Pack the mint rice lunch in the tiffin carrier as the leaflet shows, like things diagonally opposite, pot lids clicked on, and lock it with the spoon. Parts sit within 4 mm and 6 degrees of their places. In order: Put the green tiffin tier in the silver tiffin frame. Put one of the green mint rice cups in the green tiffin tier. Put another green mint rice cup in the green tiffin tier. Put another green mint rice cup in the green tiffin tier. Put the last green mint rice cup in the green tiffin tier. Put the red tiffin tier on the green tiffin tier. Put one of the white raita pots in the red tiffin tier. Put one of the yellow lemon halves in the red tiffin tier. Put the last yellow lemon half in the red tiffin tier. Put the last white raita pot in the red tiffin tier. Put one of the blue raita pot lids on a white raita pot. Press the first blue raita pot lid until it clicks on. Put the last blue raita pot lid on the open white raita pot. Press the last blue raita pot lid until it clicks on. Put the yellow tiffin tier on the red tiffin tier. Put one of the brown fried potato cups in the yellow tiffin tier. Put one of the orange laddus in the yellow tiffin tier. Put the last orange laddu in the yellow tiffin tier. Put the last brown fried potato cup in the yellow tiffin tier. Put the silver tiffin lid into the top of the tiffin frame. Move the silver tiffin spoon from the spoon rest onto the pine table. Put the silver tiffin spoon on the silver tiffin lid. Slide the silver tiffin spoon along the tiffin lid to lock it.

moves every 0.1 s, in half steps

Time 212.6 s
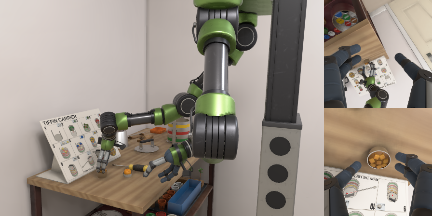C510 R433625563481598501495500400065t500458645i512541646m488541646e526550559 L494604489435572523433460437066t500542646i512459647m488460647e529546406

R504526499
hold
hold
R502500502t500504500i500496500m500496500
Rt500512500i500488500m500488500
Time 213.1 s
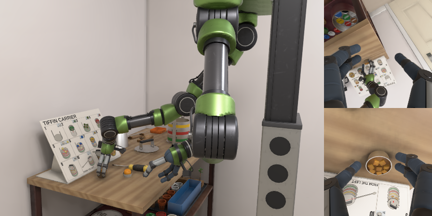C510 R433629563481598501495500400064t500459645i512540646m488540646e525549559 L494604489435572523433460437066t500542646i512459647m488460647e528546406

Rt500512500m500488500
Rt500512500i500488500m500488500
Rt500501500i500500501m500499500
Rt500502499i500501500m500498499
Rt500505498i500499499m500495498
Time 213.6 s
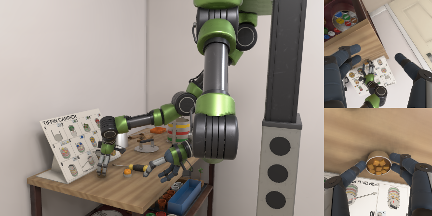C510 R433629563481598501495500400045t500469645i512530646m488532647e524549559 L494604489435572523433460437066t500542646i512459647m488460647e528546406

Rt500508498i500496499m500493498
Rt500506499m500493499
Rt500507499i500496500m500491499
Rt500507499m500490499
Rt500508499
Ri500496499
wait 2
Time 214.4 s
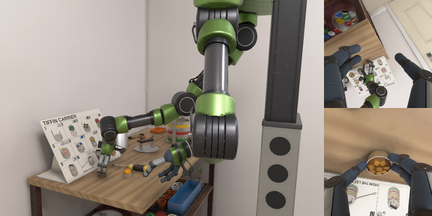C510 R433629563481598501495500400042t500470645i512527646m488532647e524549559 L494604489435572523433460437066t500542646i512459647m488460647e528546406

R504480501
R505464507500502500500
R514454528500506500500
R524456557500510500500
R539458590500516500500
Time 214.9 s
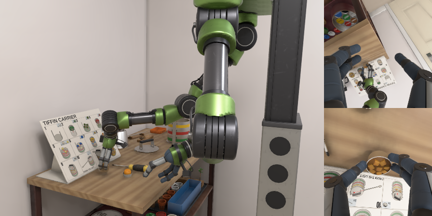C510 R435622568481598501492500400042t500470645i512527646m488532647e528552561 L494604488435572523433460437066t500542646i512459647m488460647e528546406

R548460613500520500500
R556460628500524500500
R559460631500524500500
R561460633502524500500
R561462633502524500500
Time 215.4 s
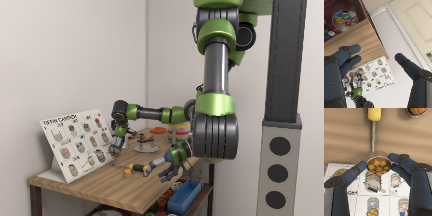C510 R446614594481598504476500403042t500470645i512527646m488532647e538559570 L494604489435572523433460437066t500542646i512459647m488460647e528546405

R561462633502524500500
R561464631500524500500
R562464631500524500500
R564464630500524500500
R565464632502524500500
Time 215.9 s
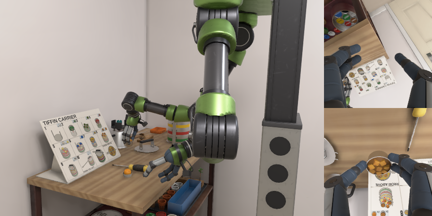C510 R459607620482598507460499408042t500470645i512527646m488532647e544561578 L494604489435572523433460437066t500542646i512459647m488460647e529546405

R567464632502524500500
R566464630502522500500
R566464630500522500500
R568466628500522500500
R568466628500524500500
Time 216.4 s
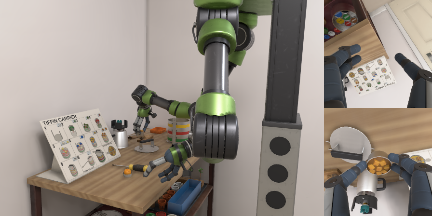C510 R472600647483598510446499416042t500470645i512527646m488532647e547561587 L494604489435572523433460437066t500542646i512459647m488460647e529546405

R570466628502524500500
R572466627502522500500
R572466627502522500500
R574468627500522500500
R576468627500522500500
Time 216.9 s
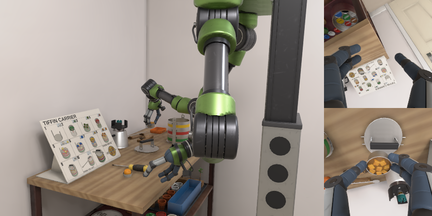C510 R487594673485598512433499426042t500470645i512527646m488532647e548559598 L494604489435572523433460437066t500542646i512459647m488460647e528546405

R578470625500522500500
R580470622502522500500
R580472622502522500500
R581472622502522500500
R583474620502522500500
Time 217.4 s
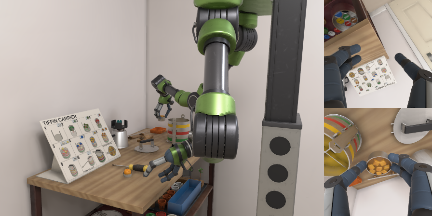C510 R503588698487598515422499437042t500470645i512527646m488532647e549553611 L494604489435572523433460437066t500542646i512459647m488460647e528546405

R587476619500522500500
R589476617500522500500
R592478612500522500500
R589482605502520500500
R579486586502518498500
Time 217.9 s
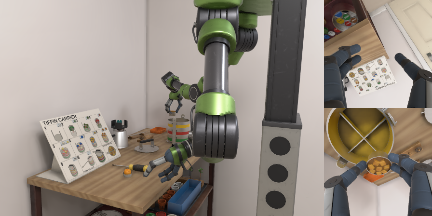C510 R521584721490598516414499449042t500470645i512527646m488532647e552544627 L494604489435572523433460437066t500542646i512459647m488460647e528546405

R562490566502514498500
R537492537
hold
hold
hold
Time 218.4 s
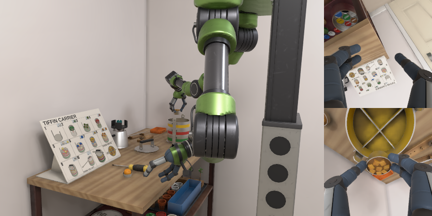C510 R528584728491598517412500453042t500470645i512527646m488532647e554539633 L494604489435572523433460437066t500542646i512459647m488460647e529546405

R502498498
hold
R500506498
R497520496500500502500
R497534496
R499542496
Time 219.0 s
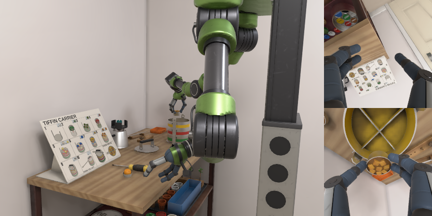C510 R527586728491598517412500453042t500470645i512527646m488532647e554539633 L494604489435572523433460437066t500542646i512459647m488460647e528546405

R499546496
R500546498
R500546498
R502544498
R502540498
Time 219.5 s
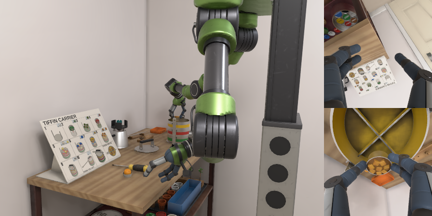C510 R527596728491598517412500453042t500470645i512527646m488532647e554539632 L494604489435572523433460437066t500542646i512459647m488460647e528546405

R501534496
R502524498t500504499i500498499m500495499
Rt500501500i500499500m500499500
R502504498t500498500i500502500m500502500
Rt500497500i500503500m500503500
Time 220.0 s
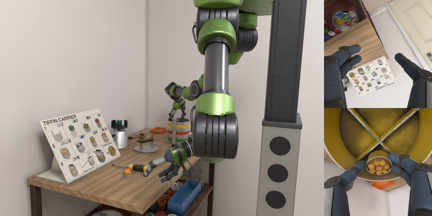C510 R527602728491598517412500453044t500469645i512528646m488533647e554539633 L494604489435572523433460437066t500542646i512459647m488460647e528546405

Rt500497500i500504500m500503500
hold
Rt500498500i500503500m500499500
Rm500499500
Ri500502501
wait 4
R501498496
hold
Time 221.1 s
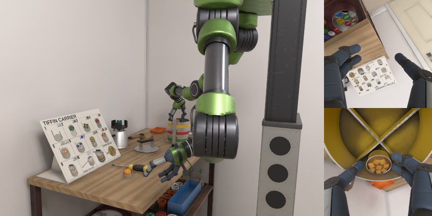C510 R527602728491598517412500453051t500465645i512534647m488534647e554539632 L494604489435572523433460437066t500542646i512459647m488460647e529546405

hold
hold
R502474498
R500450498
R497436494
R490440487498496500500
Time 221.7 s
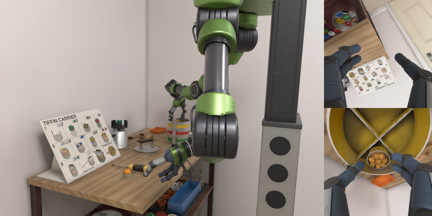C510 R527596728491598517412500453051t500465645i512534647m488534647e554540632 L494604489435572523433460437066t500542646i512459647m488460647e529546405

R471454468498490498500
R448466447498482498500t500497501i500502500m500502500
R428480419497474496500
R422490400497468496500t500498500i500502500
R422498386497464496500
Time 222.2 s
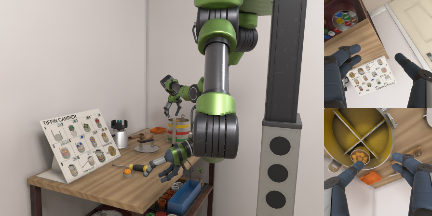C510 R516589717490598514418500442055t500463646i512535647m488536647e551545625 L494604489435572523433460437066t500542646i512459647m488460647e529546405

R425504379497462496500
R430510374497462496500
R436514372497464496500 L502498500
R439518369497464496500
R443518369498464498500
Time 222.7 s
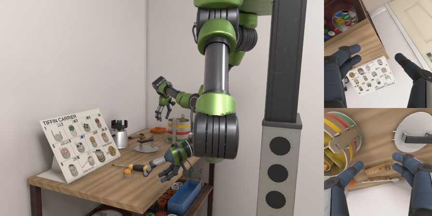C510 R501592692490599511436502423056t500463645i512535647m488536647e551555608 L494604489435572523433460437066t500542646i512459647m488460647e529546405

R445520368498464498500
R449522368498464498500
R451522367498464498500
R453524367498464498500
R455524367498464498500
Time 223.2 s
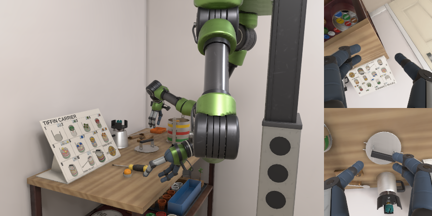C510 R490596665489599507457502410056t500463645i512535647m488536647e554563593 L494604489435572523433460437066t500542646i512459647m488460647e529546405

R457526367498464498500
R459526366498464498500
R461526364498464498500
R461528364498464498500
R463528364498464498500
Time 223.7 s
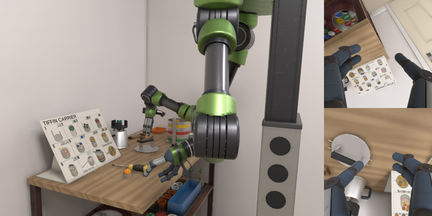C510 R481602637490599504482502402056t500463645i512535647m488536647e559566581 L494604489435572523433460437066t500542646i512459647m488460647e529546405

R463528366498464498500
R465528365498464498500
R463528366498464498500
R465528364498464498500
R467528363498464498500
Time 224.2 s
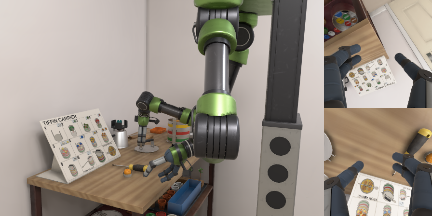C510 R472608609491600501507501400056t500463645i512535647m488536647e562568574 L494604489435572523433460437066t500542646i512459647m488460647e529546405

R467528363498464498500
R467528365498464500500
R465528365498464500500
R468528369498466500500
R469526375498468498500
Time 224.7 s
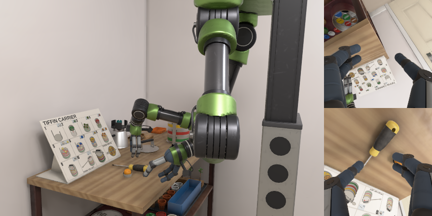C510 R465614582492600498532501405056t500463645i512535647m488536647e560568568 L494604489435572523433460437066t500542646i512459647m488460647e529546405

R475522394498472498500
R483516418500478500500
R491508451500486500500
hold
R501500494498498500500
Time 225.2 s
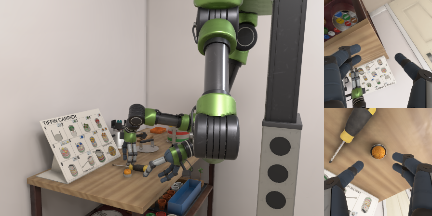C510 R460617566494600497545500411056t500463645i512535647m488536647e557567565 L494604489435572523433460437066t500542646i512459647m488460647e529546405

hold
hold
hold
hold
R503500504
hold
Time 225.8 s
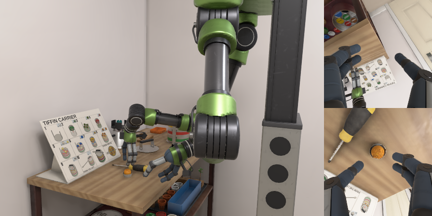C510 R460617566494600496545500411056t500463645i512535647m488536647e557567565 L494604489435572523433460437066t500542646i512459647m488460647e529546405

hold
hold
hold
R505516503
R506534503
R507548505
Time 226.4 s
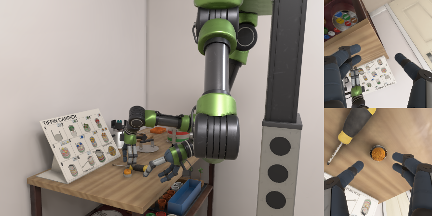C510 R461620566494600496545500411056t500463645i512535647m488536647e558567565 L494604489435572523433460437066t500542646i512459647m488460647e529546405

R506550503
R505548503
R504542501
R502528502
hold
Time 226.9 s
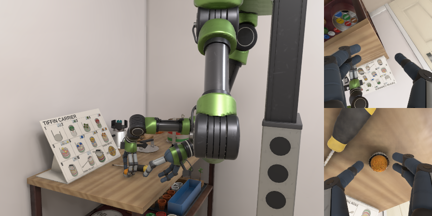C510 R461629566494600496545500411056t500463645i512535647m488536647e558567565 L494604489435572523433460437066t500542646i512459647m488460647e529546405

hold
Rt500504500i500496500m500495500
Rt500512500i500488500m500488500
Rt500512500i500488500m500488500
Rt500512500i500487500m500487500
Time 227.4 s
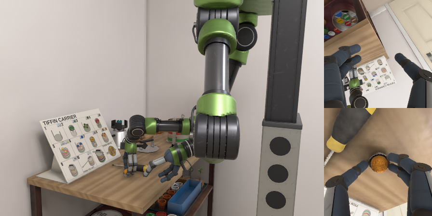C510 R461629566494600496545500411035t500474646i512525647m488526647e558567565 L494604489435572523433460437066t500542646i512459647m488460647e529546405

Rt500512500i500487500m500487500
Rt500502499i500498499m500498499
Rt500504498i500498498m500496498
Rt500504498
Rt500506498i500497499m500495498
Rt500505499
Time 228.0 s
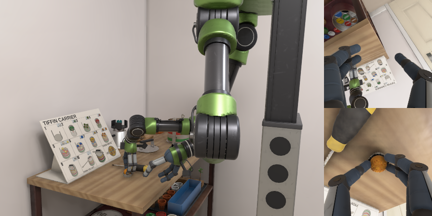C510 R461629566494600496545500411026t500478645i512520646m488522647e558567565 L494604489435572523433460437066t500542646i512459647m488460647e529546405

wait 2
R502480502
R501458504
R489432520500502500500
R479416539t500504499m500495499
R468404557500504500500t500503499m500496499
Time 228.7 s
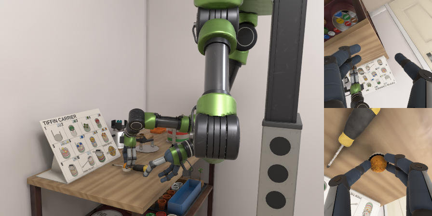C510 R460621569494600496545500411026t500478645i512520646m488522647e557567566 L494604489435572523433460437066t500542646i512459647m488460647e529546405

R461396570i500498500
R456390573
R456388575
R458386574502498500500
R458386573502496500500
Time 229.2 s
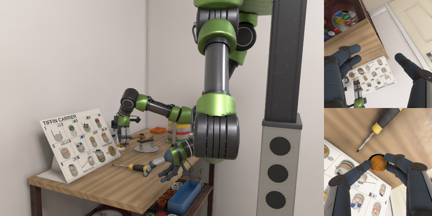C510 R451599583494600496544499410026t500478645i512520646m488522647e546563569 L494604489435572523433460437066t500542646i512459647m488460647e529546405

R457386571502494500500
R461392566500492500500
R467410555
R476432544500494500500
R487458526
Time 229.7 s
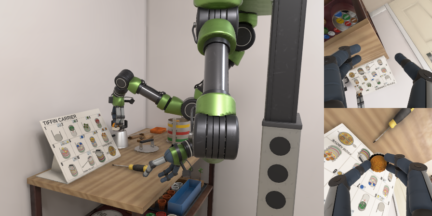C510 R443579596494600496548500412026t500478645i512520646m488522647e534556574 L493604489435572523433460437066t500542646i512459647m488460647e529546405

hold
hold
hold
hold
hold
B499496500
